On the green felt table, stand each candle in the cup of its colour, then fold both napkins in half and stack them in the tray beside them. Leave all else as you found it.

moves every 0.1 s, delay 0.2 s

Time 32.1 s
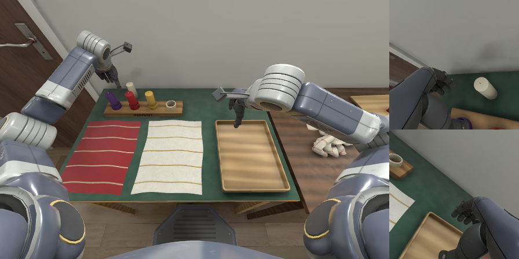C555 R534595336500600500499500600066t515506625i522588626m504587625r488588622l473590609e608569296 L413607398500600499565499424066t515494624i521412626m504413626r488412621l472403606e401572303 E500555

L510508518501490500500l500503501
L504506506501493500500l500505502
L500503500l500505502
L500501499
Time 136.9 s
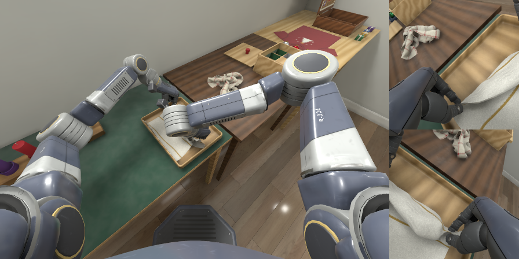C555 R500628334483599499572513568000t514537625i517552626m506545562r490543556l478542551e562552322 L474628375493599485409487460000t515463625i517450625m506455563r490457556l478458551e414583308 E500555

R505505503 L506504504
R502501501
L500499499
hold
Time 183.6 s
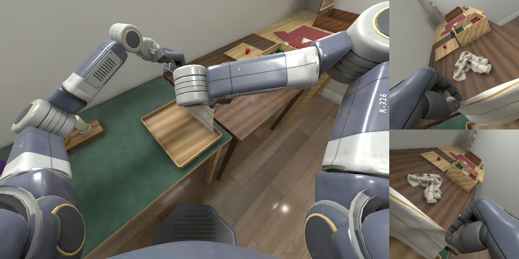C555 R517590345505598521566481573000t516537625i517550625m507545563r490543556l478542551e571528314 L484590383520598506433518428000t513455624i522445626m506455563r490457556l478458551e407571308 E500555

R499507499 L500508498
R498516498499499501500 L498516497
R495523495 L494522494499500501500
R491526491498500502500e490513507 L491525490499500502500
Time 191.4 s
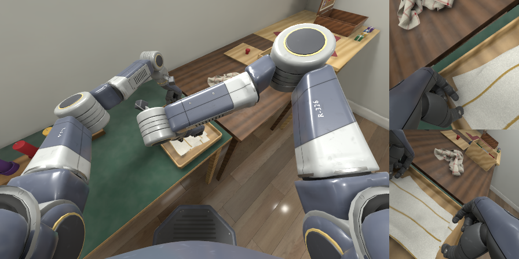C555 R492611327495599510566496575028t515517625i515576625m507544574r490540566l479539560e547537320 L472632382478592469427463443004t515468624i516441625m506456575r490459566l479461560e428572317 E500555

Li499494501m500500499
hold
Li499494501
Li499494502m500501500
Li499494502
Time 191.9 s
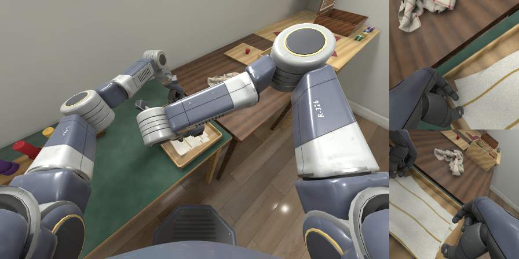C555 R492611327495599510565496575028t515517625i515576625m507544574r490540566l479539560e547537320 L473632384478592469427463443005t515468624i516440625m506456574r490459566l479461560e429572318 E500555

L503500499i499493502
L506501500
L508501500
L508500499i499493501
L505497499i499492501
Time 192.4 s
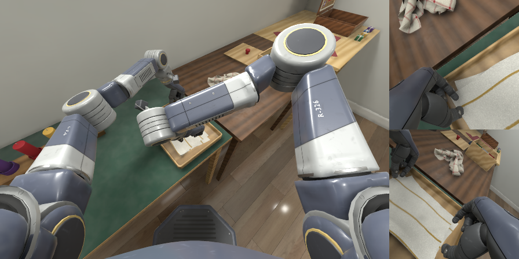C555 R492611327495599510565496575028t515517625i515576625m507544574r490540566l479539560e547537320 L476632384478592469427463443005t515468624i516440625m506457574r490459566l479461560e431572318 E500555

L502493499
L500489498
L498484497i500502500
L497477496i500505499
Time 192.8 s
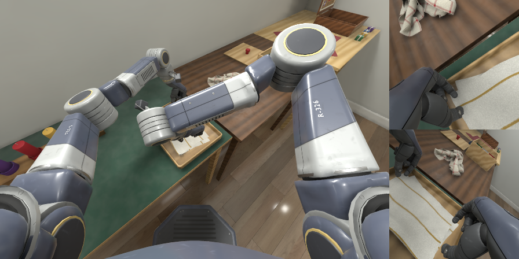C555 R492611327494599510566496575028t515517625i515576625m507544574r490540566l479539560e547537319 L476628384478592469427463443008t515468624i515433626m506457574r490459566l479461560e431571318 E500555

L496473495i500505499
L497476495e495488501
L498483497i500502500e498488502
L499491498e501494502
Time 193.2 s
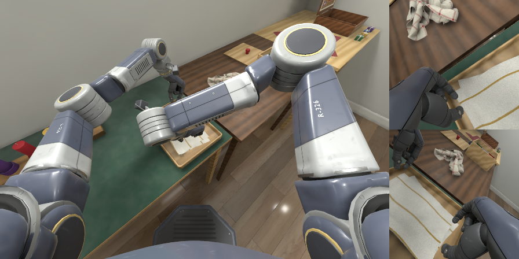C555 R492611327495599510565496575028t515517625i515576625m507544574r490540566l479539560e547537320 L475618382478592469427463443005t515468624i515438625m506457574r490459566l479461560e428566318 E500555

hold
hold
hold
R498499500500497500500 L495499493501497500500t500508500i500492500
R495499502500493500500 L488498487502494500500t500515500i500486500
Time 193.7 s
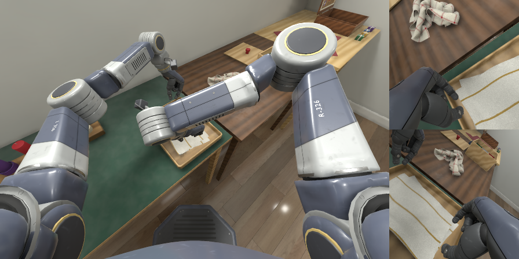C555 R492610327495599510566496575028t515517625i515576625m507544574r490540566l479539560e547537319 L474617382478592469427463443005t515468624i515439626m506457574r490459566l479461560e427564318 E500555

R492498504500489499500 L479496480504490499500t500513500
R489498506499486498500 L473494474506487499500
R487498506499484498500e502495499 L469494470507485499500
R487498507500482499500e504495499 L469494468506485499500
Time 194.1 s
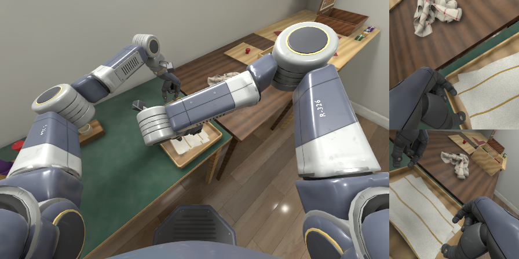C555 R489610329495600508553496585028t515517625i515576625m507544574r490540566l479539560e548536319 L466615374483594472436467431025t515481625i515425626m506457574r490459566l479461560e410567311 E500555

R487498507500482499500e504496499 L469493468506485499500
R488498507499483498500 L469494468506485499500
R488498508499483498500 L469494468507484499500
R487498507499482499500 L468493468507484499500e471503458
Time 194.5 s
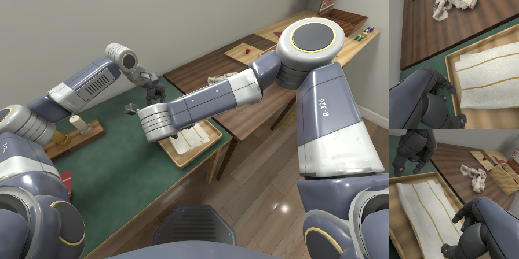C555 R484610332496600506531496595028t515517625i515576625m507544574r490540566l479539560e549534319 L454613363490597478451475416026t515482624i515425626m506457574r490459566l479461560e391570294 E500555

R487498507499482499500 L469494468506485499500e474501456
R488497507499483499500 L469494468506485500500e479505455
R488497507499483499500 L469494468506485500500e483509452
R487498507500483499500 L469494468506485499500e487508450
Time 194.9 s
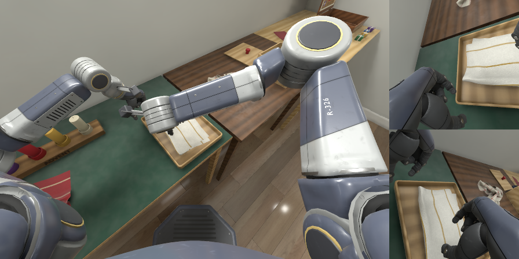C555 R478609335497600503505498600028t515517625i515576625m507544574r490540566l479539560e552534319 L440611349496599487473486405026t515482624i515425626m506457574r490459566l479461560e379573274 E500555

R487498507500483499500 L470494469506485499500
R489498506499484499500 L473494472506486500500
R492498505499488499500 L479496478504490500500
R495499503500492500500 L486497485502493500500
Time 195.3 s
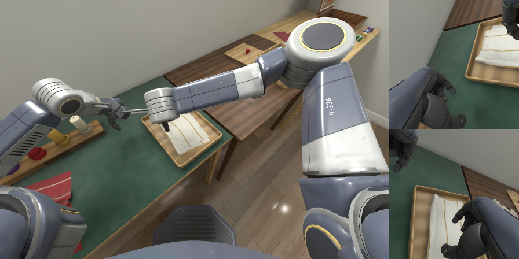C554 R472608339499600501478499598028t515517625i515576625m507544574r490540566l479539560e554535320 L426609336499600496496496400026t515482624i515425626m506457574r490459566l479461560e376577251 E500555

R498500501500496500500 L494498493
L499499497500499500500
hold
hold
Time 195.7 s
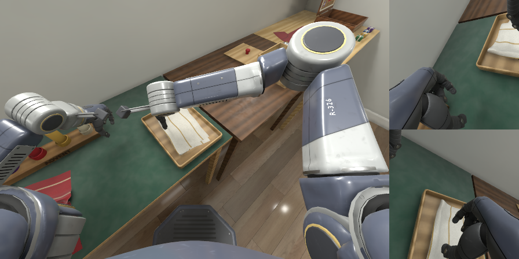C554 R470608340500600500468500595028t515517625i515576625m507544574r490540566l479539560e555536320 L421608331500600500505500400026t515482624i515425626m506457574r490459566l479461560e376578245 E500555

hold
R501499499
B499502503
B494507514
B487514528
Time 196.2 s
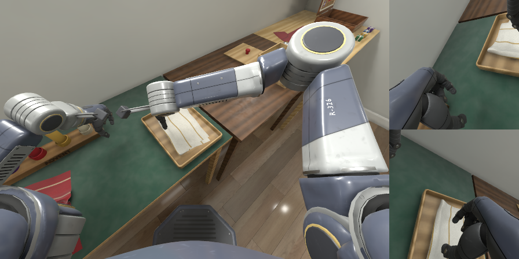C555 R469608340500600500468500595028t515517625i515576625m507544574r490540566l479539560e554536320 L421608331500600499505499400026t515482624i515425626m506457574r490459566l479461560e376578244 E500555

B481521542
B476526553
B471530562
B468533568
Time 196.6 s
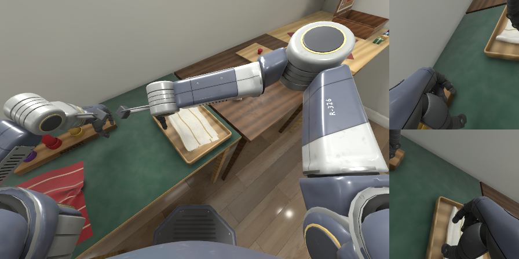C555 R469608340500600500468500595028t515517625i515576625m507544574r490540566l479539560e550536319 L420608330499600499505499400026t515482624i515425626m506457574r490459566l479461560e373578239 E500555

B467535571
B468534571
B470532567
B473529560
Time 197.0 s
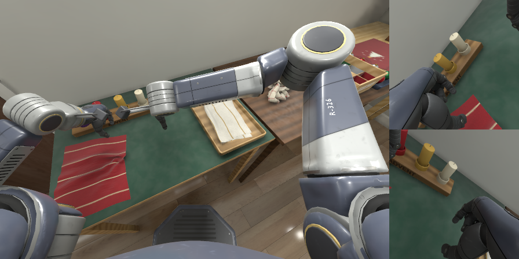C555 R469608340500600500468500595028t515517625i515576625m507544574r490540566l479539560e550536319 L421608331500600499505499400026t515482624i515425626m506457574r490459566l479461560e374578239 E500555

L503499500 B477524551
B482518539
B489512525
B496506511
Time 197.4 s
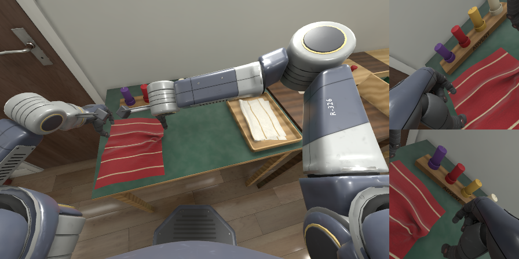C554 R470608340500600500469500595028t515517625i515576625m507544574r490540566l479539560e554536320 L421608331500600500505500400026t515482624i515425626m506457574r490459566l479461560e376578243 E500555

hold
hold
hold
hold
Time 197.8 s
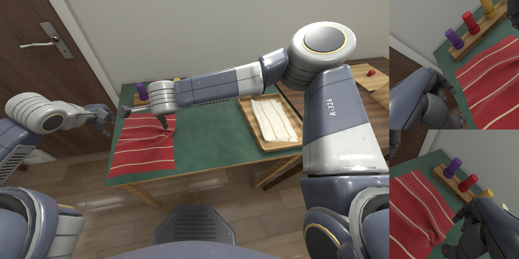C555 R470608340500600500469500595028t515517625i515576625m507544574r490540566l479539560e555536320 L421608331500600499505499400026t515482624i515425626m506457574r490459566l479461560e376578245 E500555

hold
hold
hold
hold
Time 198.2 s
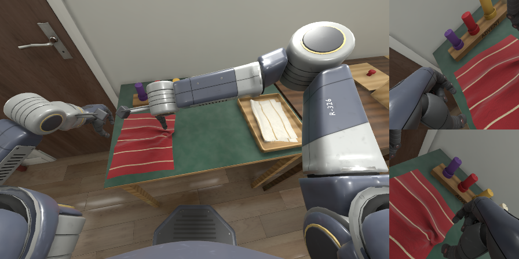C554 R469608340500600500468500595028t515517625i515576625m507544574r490540566l479539560e555536320 L421608331500600500505500400026t515482624i515425626m506457574r490459566l479461560e376578245 E500555

R501503502498500499500
R501506506495500499500 L500500499
R502512511491500498500 L500501499
R504516516489500496500 L501501499
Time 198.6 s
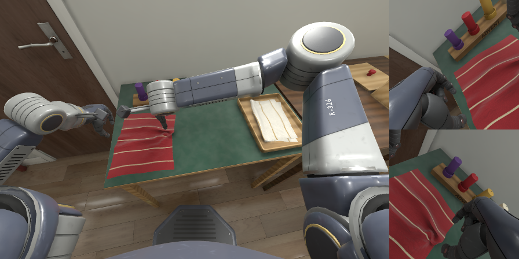C554 R469609341501600498468503595028t515517625i515576625m507544574r490540566l479539560e554538320 L421608331500600499505499400026t515482624i515425626m506457574r490459566l479461560e376579245 E500555

R504520518487500496500 L501501499
R504522519486500496500 L501501499
R503523517487500496500e486521503 L501502499
R502523513490499497500e485517502 L501502499
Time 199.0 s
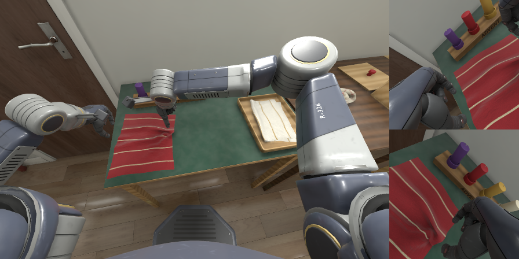C555 R471618349508597477469524592028t515517625i515576625m507544574r490540566l479539560e552546322 L421609331500600499505499400026t515482624i515425626m506457574r490459566l479461560e376579244 E500555

R502520507495499498500 L500502499
R502517502 L500503500
R502514500 L501503500
R501511500 L501503499
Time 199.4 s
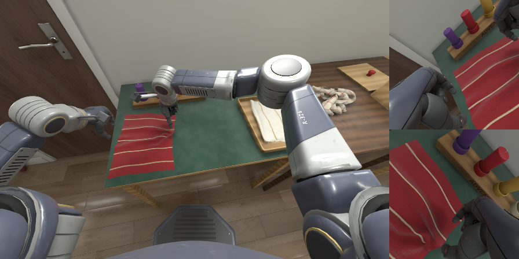C555 R472627352511594467470535589028t515517625i515576625m507544574r490540566l479539560e548553322 L420611331500600499505499400026t515482624i515425626m506457574r490459566l479461560e377580243 E500555

R500508500 L501504499
R500506499 L500504499
R499503502 L500504499
R496500506 L501504500
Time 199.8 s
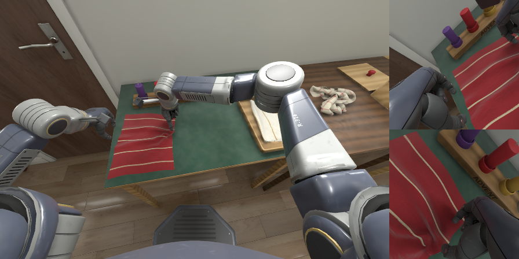C555 R472632353511594468470534589028t515517625i515576625m507544574r490540566l479539560e548556322 L420613331500600499505499400026t515482624i515425626m506457574r490459566l479461560e377582243 E500555

R494500508 L501505500
R494500509 L500505500
R494500509 L500505500
R494499509i499504501 L500505499
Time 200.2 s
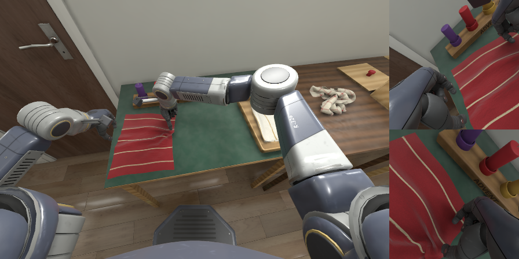C554 R469633356511594468470534589026t515517625i515573625m507544574r490540566l479539560e544557322 L420615331500600499505499400026t515482624i515425626m506457574r490459566l479461560e378583242 E500555

R494499508 L500505499
R495499507 L500504499
R497495504i500504501 L500503500
R500490501 L500503500501500500500
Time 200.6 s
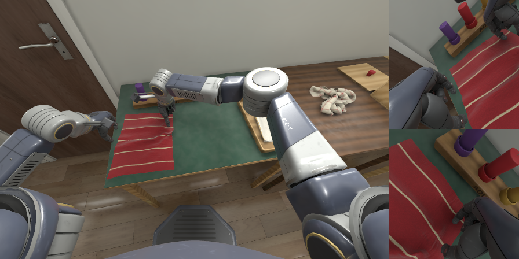C554 R466632360511594467470534589027t515517625i515574625m507544574r490540566l479539560e540559322 L420618331500600499505499400026t515482624i515425626m506457574r490459566l479461560e378585242 E500555

R501485499i500501500e501491501 L501503499
R501483496i500498499e502489500 L501503499
R502480490504501501500e509485501 L501502499
R504480483508501503500e517481502 L500502499
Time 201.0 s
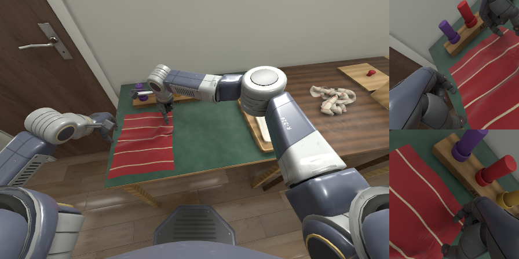C555 R466628360511594468470534589028t515517625i515578626m507544574r490540566l479539560e540555321 L420619331500600500505500400026t515482624i515425626m506457574r490459566l479461560e379586241 E500555

R505486475511500504500e521481501 L501502499
R505494470514500505500e521481499 L501501499
R505498468514500505500 L501501500
R505499469513500504500
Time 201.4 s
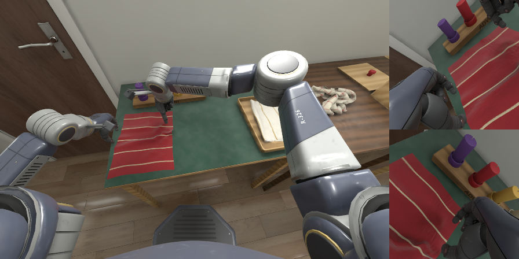C554 R467621351505599484469517594027t515517625i515576625m507544574r490540566l479539560e549546322 L420620332500600500505500400026t515482624i515425626m506457574r490459566l479461560e379586240 E500555

R504500476510500503500 L500501499
R503500484506500502500
R502499492
hold
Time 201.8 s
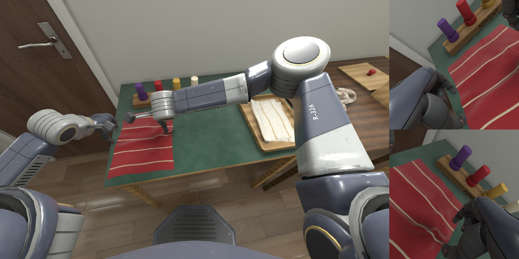C554 R468621342501600499468501595027t515517625i515576625m507544574r490540566l479539560e551542321 L419621332500600500505500400026t515482624i515425626m506457574r490459566l479461560e379586240 E500555

R501500499500500500500
hold
hold
R501501499500502501500 L502501501500501499500
R501503498500505502500e497500500 L502504502501501498500
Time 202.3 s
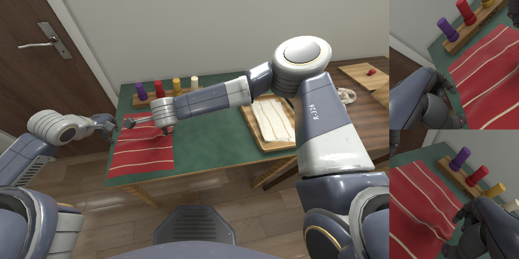C554 R469621341500600500468500595027t515517625i515576625m507544574r490540566l479539560e551542321 L419621332500600500505500400026t515482624i515425626m506457574r490459566l479461560e379586240 E500555

R502506498500508504500 L502508503501502496500
R502508498500511505500 L502511504501502495500
R502511497500512505500 L503514504501502495500e504507496
R502513497500511504500 L503516503
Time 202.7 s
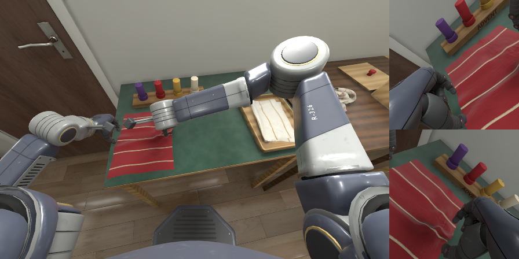C554 R469623341495600500480499598027t515517625i515576625m507544574r490540566l479539560e551544322 L420624333505600501502501400026t515482624i515425626m506457574r490459566l479461560e381589239 E500555

R501515498500506503500 L502513501
R501515499500502501500 L501510500500500499500
R501514498e497508501 L500509499
R501511499e495504500 L501509499
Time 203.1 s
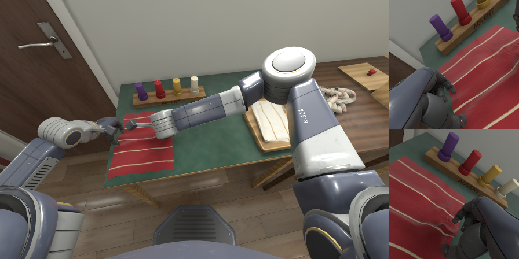C554 R469630340491600501490499599027t515517625i515576625m507544574r490540566l479539560e549550322 L421630335509600501501501400026t515482624i515425626m506457574r490459566l479461560e382592238 E500555

R501508499 L501508499
R501505499 L500506499
R501502499
L501501499
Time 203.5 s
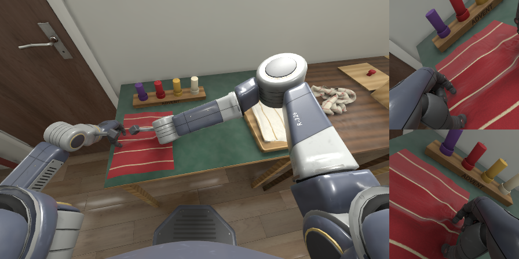C554 R469634340491600501490499599027t515517625i515576625m507544574r490540566l479539560e548551322 L421634335509600501501501400026t515482624i515425626m506457574r490459566l479461560e383594237 E500555

hold
Rt500501500
Rt500504500i500496500 Lt500495500i500505500
R500501501t500512500i500488500 Lt500487500i500513500
R500501502t500512500 Li500513500
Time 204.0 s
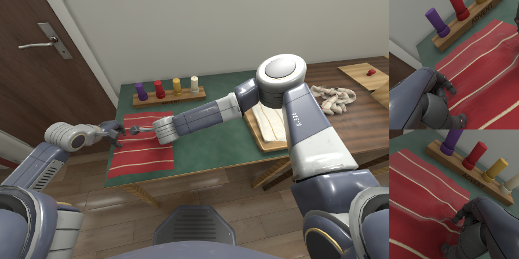C554 R469634340491600500490499599027t515518625i515576625m507544574r490540566l479539560e548551323 L421634335509600501501501400026t515482624i515425626m506457574r490459566l479461560e383594237 E500555

R501501503t500503499i500496500 Lt500492499i500507499
R501501504t501518496i502486496m500500499r500500499l500500499 Lt502476493i503520493m500500498r500500498l500500498
R501501504t503531490i505474490m500500497r500500497l501500497 Lt504464487i506530486m500500497r500500497
R501501503t504539485i506468485 Lt504465485i506530485m500500497l501500497
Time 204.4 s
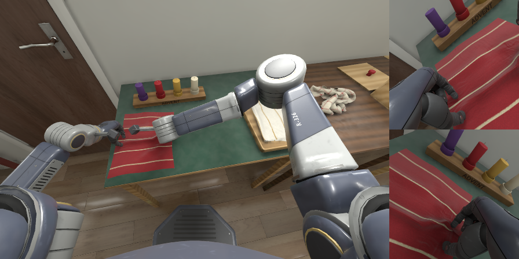C554 R469634341491600500490499599015t515523624i515564625m507544573r490540566l479539560e548552323 L421634335509600501501501400008t515472624i516441624m506457574r490459565l479461559e383594238 E500555

R501499501m500500497r500500497l501501497 Lt503475488i504522488m500500497r500500497
R500499500t503523489m500500497r500500497l501500497 Lt503478490i504519490m500500497r500500497l501500498
Rt503523489m500500497 Lt502482493i503516493m500500497l500500498
Rt503522490i504479489m500500497r500500497l500500498 Lt501487496i502512496m500500497r500500497l500500498
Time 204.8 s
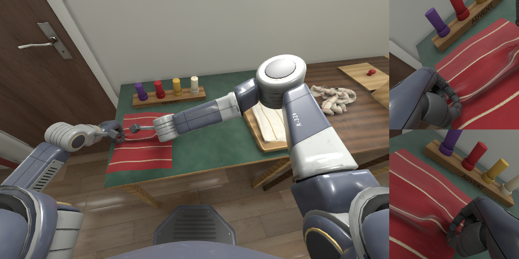C554 R469634342491600500490499599000t516540621i517553622m507544570r490540562l479539556e548552322 L421634335509600501501501400000t516461622i517448622m506457570r490460562l479460557e383594237 E500555

Rt502518493i503481492m500500497l500500498 Lt501492498i501508498m500500497l500500498
Rt502514495i502485494m500500497r500501497l500500498 Lt500495499i500505499m500500497r500499497l500499498
Rt502510497i502489496m500500497l500501498 Lt500497500i500503500m500500497l500499498
Rt501507498i501493498m500500497 Lt500498500i500501500m500499498
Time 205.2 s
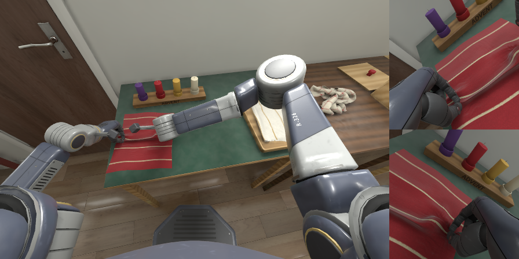C554 R469634342491600501490498599000t515540622i517553623m507544566r490540559l479539553e548552323 L421634335509600502501502400000t516461622i517448624m506456567r490460559l479460554e383594237 E500555

R501501499t501503500i501496500m500501498r499501499 Lt500499500i500500501m500499500r499499500
Rt501501500i500499500l500501499 Lm500500502r499499502l500500501
Rt501500500m500500501r500502500l500501500 Lt500501500i500499500m500500503r500500503l500500502
Ri499500500m500500502r500501501l500500501 Lt500501501i500499500m500501504r500501503l500501503
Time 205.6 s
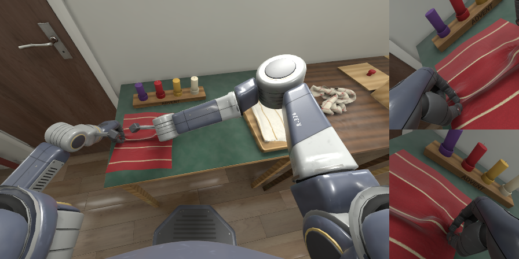C554 R469634342491600501490498599000t515539623i517553624m507545563r490541557l479541552e548552323 L421634335509600502501501400000t516461623i517448625m506456565r490458558l479459553e383594237 E500555

Rt501504499i501496499m500499504r500500502l500499502 L501499499t500502501i500497500m500500502r500500502l500500502
R501502499t501511497i502490497m500500502 L501497499t500508501i499491501m500500502r500500502l501501502
Rt502515495i503485494m499500500r500501500l501500500 L501495499t499515501i498483501m500499503r500499503l501501503
Rm500501498r500501498l501501499 L501494499t499516501i498483501m500499504l501501504
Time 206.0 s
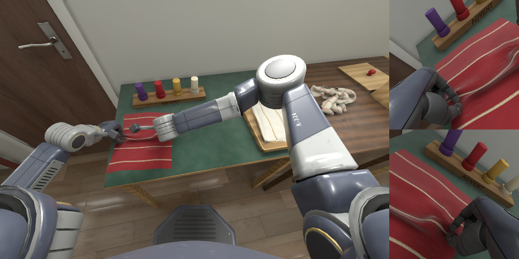C554 R469634342491600501490498599000t516539623i517553624m507544566r490542559l478540553e548552322 L421634335509600501501501400000t515464624i517444625m506456569r490459561l478460556e383594237 E500555

R501500500t501515494i502485493m500501497 L501494500i499488500m500500502r500500502l500501502
R501497500r500501498l500501499 L500493500t500505500m500500502l500500502
R501493499l500501499 L500492499r500501501
R501488499t500515494 L501491499r500501501
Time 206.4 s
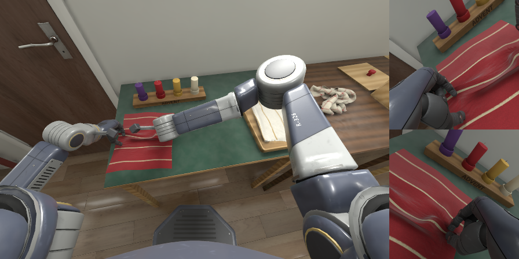C554 R469634342491600501490499599000t517539623i520553624m507545564r490542557l479541552e548552322 L421632335509600501501501400022t514479625i515428626m506456572r490458564l479461559e383593238 E500555

R501486499 L501490499m500501501r500501501
R501486499e501490499 L501491499r500501501
R501490499 L501494499m500501501
R501495499
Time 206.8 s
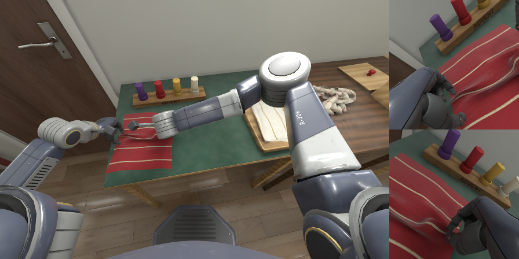C554 R469629342491600501490499599000t517539623i520553624m507545563r490543556l478542551e549548322 L421628335509600501501501400023t515479625i515427625m506456574r490460565l479461560e382591238 E500555

hold
hold
hold
L501502503
